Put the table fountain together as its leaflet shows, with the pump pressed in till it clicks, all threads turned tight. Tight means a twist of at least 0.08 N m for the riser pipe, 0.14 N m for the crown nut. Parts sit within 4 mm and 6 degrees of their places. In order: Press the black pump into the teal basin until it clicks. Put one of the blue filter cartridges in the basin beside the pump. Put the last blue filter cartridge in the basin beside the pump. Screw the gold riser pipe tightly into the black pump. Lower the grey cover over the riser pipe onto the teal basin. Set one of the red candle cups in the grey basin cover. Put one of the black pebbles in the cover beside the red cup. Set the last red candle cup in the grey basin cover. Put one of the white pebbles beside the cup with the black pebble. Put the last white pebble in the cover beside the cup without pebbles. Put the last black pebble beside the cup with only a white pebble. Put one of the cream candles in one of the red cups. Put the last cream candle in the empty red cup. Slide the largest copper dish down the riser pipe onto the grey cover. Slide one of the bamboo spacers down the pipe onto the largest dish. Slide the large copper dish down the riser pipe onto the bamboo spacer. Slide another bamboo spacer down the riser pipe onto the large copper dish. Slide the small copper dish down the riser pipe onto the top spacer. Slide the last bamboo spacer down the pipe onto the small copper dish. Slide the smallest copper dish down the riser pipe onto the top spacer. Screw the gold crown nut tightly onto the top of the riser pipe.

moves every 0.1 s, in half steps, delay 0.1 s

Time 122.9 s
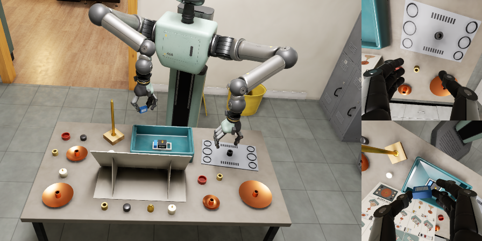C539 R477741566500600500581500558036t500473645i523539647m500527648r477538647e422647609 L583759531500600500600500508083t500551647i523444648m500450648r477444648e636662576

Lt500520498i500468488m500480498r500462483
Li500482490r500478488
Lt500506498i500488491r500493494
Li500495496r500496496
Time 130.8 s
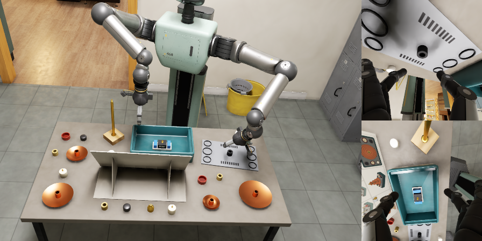C539 R469748565500600501496499600093t500442645i523602629m500553647r477598633e422643613 L597781553480586547409501459063t500541645i523400631m500460647r477398629e641679576

R398426519500498500500t500507500m500488500
R400428518t500508500m500495500
R407434517t500509500m500495500
R416442515500498500500t500509500m500497500e475478560
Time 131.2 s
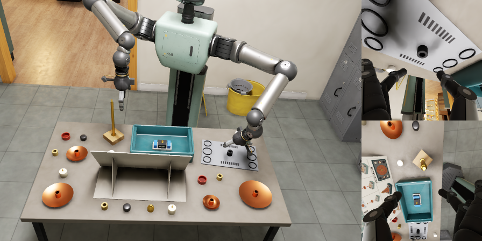C539 R447732568500600500495500600076t500449645i523602629m500543647r477598633e410637630 L597781553480586547409501458063t500541645i523400631m500460647r477398629e641679576

R442470512t500505500m500499500
R466496507t500501500i500500501m500492499r500504497
R486506502t500498500m500499500r500505496
R496504502t500501500
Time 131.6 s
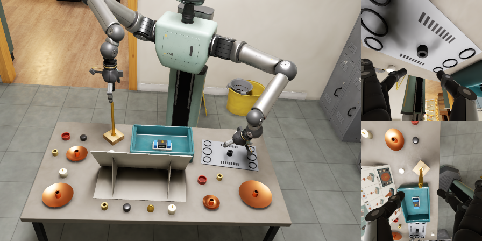C539 R439729570501600501494499600068t500453645i523603629m500539646r477601631e408636635 L597781553480586547409501458063t500541645i523400631m500460647r477398629e641679576

Rt500504500
hold
R501506502t500504500m500499500
R500538500t500504500m500495500
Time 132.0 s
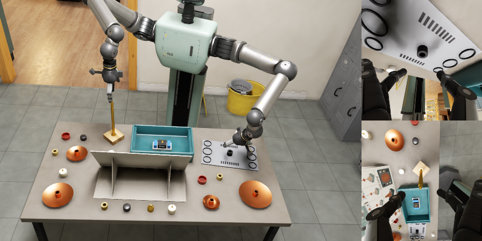C539 R439729570500600500494500600066t500456645i523602629m500540647r477602630e408636635 L597781553480586546409501459063t500541645i523400631m500460647r477398629e641679576

R500572500t500504500
R498582501t500505500m500495500e476554472
R498574501t500505500m500495500
R499564503t500505500m500495500
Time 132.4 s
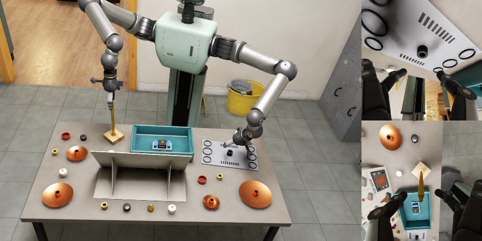C539 R439746570500600501494499600054t500462645i523602630m500534647r477602630e404645630 L597781553480586546409501459063t500541645i523400631m500460647r477398629e641679576

R501554502t500505500m500495500e488538484
R501544502t500505500m500495500e485540487
R499536503t500505500m500495500e489532490
R499526503t500506500m500495500
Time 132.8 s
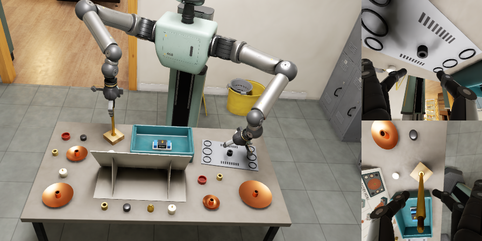C539 R439754570500600501494499600045t500466645i523602630m500529647r477602630e401653627 L597781553480586546409501459063t500541645i523400631m500460647r477398629e641679576

R501516502t500506500m500495500
Rt500506500m500495500
Rt500506500m500495500
Rt500506500m500495500
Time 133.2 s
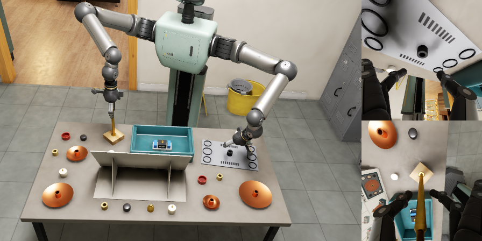C539 R439756570500600501494499600033t500472645i523602630m500523647r477602630e401654626 L597781553480586546409501459063t500541645i523400631m500460647r477398629e641679576

Rt500506500m500495500
Rt500506500m500495500
Rt500506500m500495500
Rt500506500m500495500
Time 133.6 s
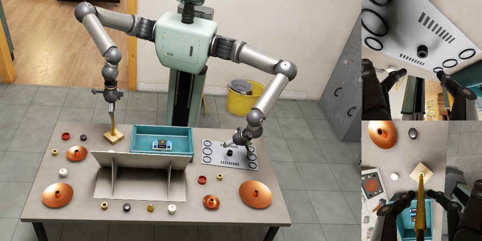C539 R439756570500600501494500600020t500479645i523602630m500517647r477602630e401654626 L597781553480586547409501459063t500541645i523400631m500460647r477398629e641679576

Rt500506500m500495500
Rt500506500m500495500
Rt500506500m500494500
R499500503t500502499m500498499
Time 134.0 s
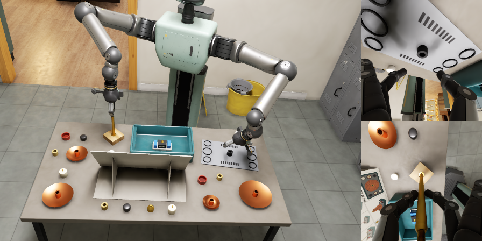C539 R439756570500600500494500600011t500485646i523602630m500513647r477602630e401654626 L597781553480586547409501459063t500541645i523400631m500460647r477398629e641679576

R499486503t500509496i500499501m500487494r500499500
R501468502t500516492i500496504m500475487r500497503
R501442502t500521489i500493506m500469482r500494505
R503424501498498501500i500493506r500493505
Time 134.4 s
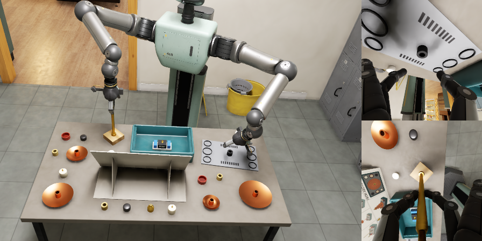C539 R439747570500600500494500600007t500486644i523598634m500511646r477597634e401651628 L597781553480586547409501459063t500541645i523400631m500460647r477398629e641679576

R517422499498494501500i500493505r500493505
R539432497500492500500i500493505r500493505e531460494
R575454489503492501500m500469482r500493504e548462471
R604474482501490502500i500494504r500494504e562472449
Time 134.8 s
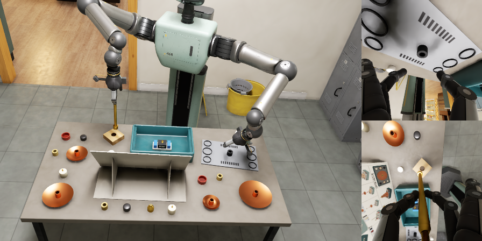C539 R450734568500600500489500599007t500487644i523590639m500511646r477587641e407643627 L597781553480586546409501459063t500541645i523400631m500460647r477398629e641679576

R620488479500486500500e570480438
R621496481500486500500i500496502r500495502
R620500483500486500500t500519491r500498501
R621500481500486500500i500498501r500498501
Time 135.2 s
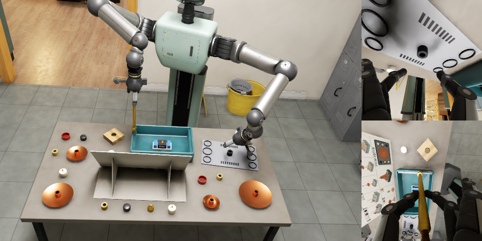C539 R473733563499600500479500598007t500487644i523585642m500511646r477583643e424640614 L597781553480586546409501459063t500541645i523400631m500460647r477398629e641679576

R621500481500488500500i500496502r500497502
R618502482500488500500e593498454
R603508485500490500500r500498501e586502462
R584516487499492498500i500497501r500500499e571510469
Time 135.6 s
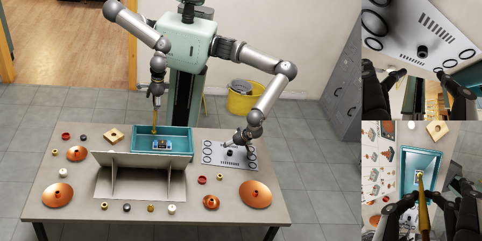C539 R498734559498600501471499596007t500487644i523582643m500511646r477581645e444640603 L597781553480586547409501459063t500541645i523400631m500460647r477398629e641679576

R548532493
R515540499i500497501r500499500
R496528502i500498501r500497501
hold
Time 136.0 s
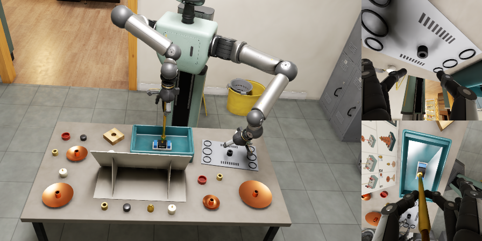C539 R505740558499600501469499595007t500487644i523579645m500511646r477580644e449643599 L597781553480586547409501459063t500541645i523400631m500460647r477398629e641679576

R499500503
hold
R499502503
R498508501505500502500
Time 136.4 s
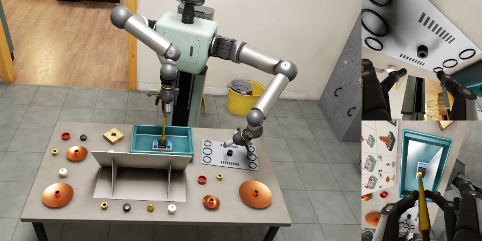C539 R505740558499600501469499595007t500487644i523578645m500511646r477578645e448644599 L597781553480586547409501459063t500541645i523400631m500460647r477398629e641679576

R497514499509500505500
R500516500508500503500
R501514502503500501500
R497510504
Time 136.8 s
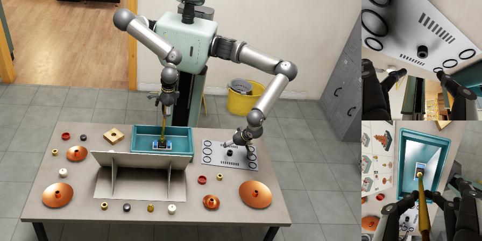C539 R505743557497600506469494595007t500487644i523578645m500511646r477578645e452645597 L597781553480586547409501459063t500541645i523400631m500460647r477398629e641679576

R497508504500492500500
R499506503500456500500
R501504502500416500500
R500506504500398500500
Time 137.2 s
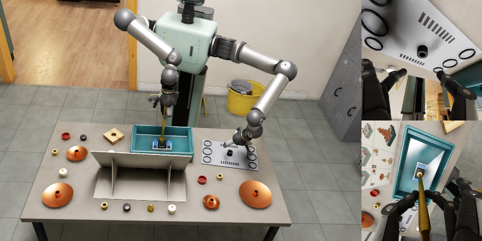C539 R505744557496600504441494581007t500487644i523578645m500511646r477578645e454644598 L597781553480586547409501459063t500541645i523400631m500460647r477398629e641679576

R498504505500394500500
R497504504500394500500e517468518
R497504504500392500500
R497504504500392500500
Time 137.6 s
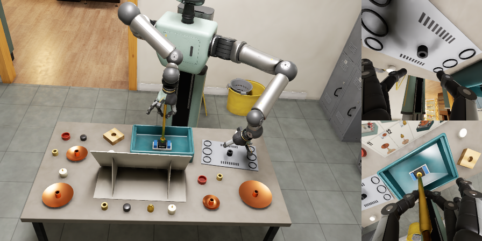C539 R505744557494600500401494514007t500487644i523578645m500511646r477578645e458637602 L597781553480586547409501459063t500541645i523400631m500460647r477398629e641679576

R497504504499394498500
R497504504499394498500
R497504504500394500500
R497504504500394500500
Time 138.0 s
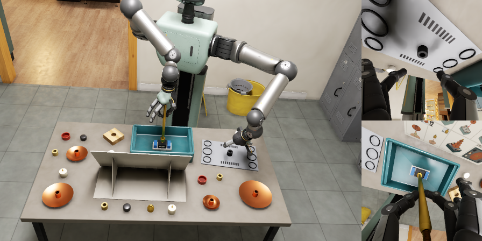C539 R505744557496600496421495440007t500487644i523578645m500511646r477578645e459632606 L597781553480586547409501459063t500541645i523400631m500460647r477398629e641679576

R497504504500402500500e513478518
R499502503500438500500
R499500503
hold
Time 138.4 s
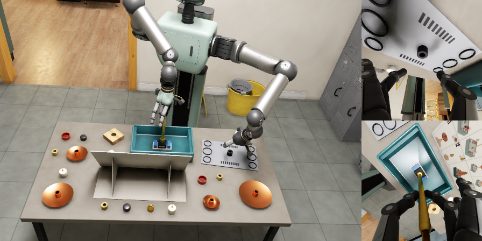C539 R505745558498600495457495410007t500487644i523578645m500511646r477578645e461629608 L597781553480586547409501459063t500541645i523400631m500460647r477398629e641679576

hold
R499502503
R499506503
R499506503
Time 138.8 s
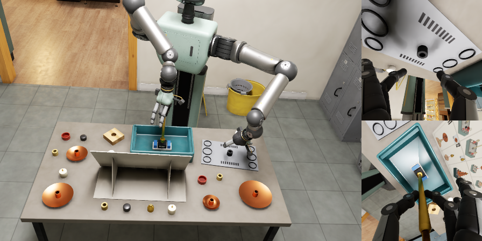C539 R505745558499600495457495410007t500487644i523578645m500511646r477578645e461629608 L597781553480586547409501459063t500541645i523400631m500460647r477398629e641679576

R498506501500508500500
R499502503498544501500
R499502503497584499500
R499502503499604498500
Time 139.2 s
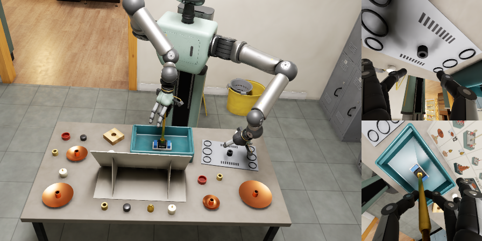C539 R505746557497600495431494428007t500487644i523578645m500511646r477578645e460631606 L597781553480586546409501459063t500541645i523400631m500460647r477398629e641679576

R499502503500608500500
R501502502500606500500
R501502502500606500500
R498502501500606500500e491526482
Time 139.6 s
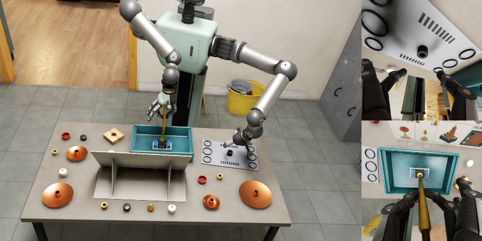C539 R505746557494600499400494500007t500487644i523578645m500511646r477578645e457637601 L597781553480586546409501459063t500541645i523400631m500460647r477398629e641679576

R499502503500606500500
R501502502500606500500
R498502501500606500500
R498502501500608500500
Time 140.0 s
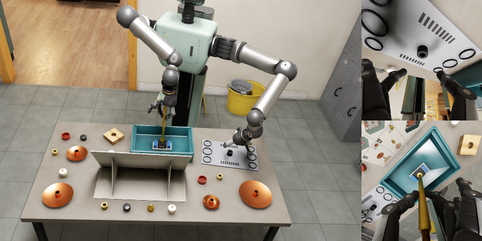C539 R505746557495600504430494571007t500487644i523578645m500511646r477578645e454644598 L597781553480586547409501459063t500541645i523400631m500460647r477398629e641679576

R499502503500608500500e481526489
R499502503500608500500
R499502503500606500500
R499502503500608500500e478518495
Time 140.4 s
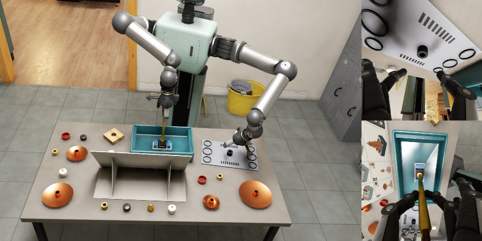C539 R505746557499600506503494600007t500487644i523578645m500511646r477578645e449650595 L597781553480586547409501459063t500541645i523400631m500460647r477398629e641679576

R498502501500608500500e482508500
R499502503500608500500
R499502503500606500500e480512500
R498502501500606500500e484504503
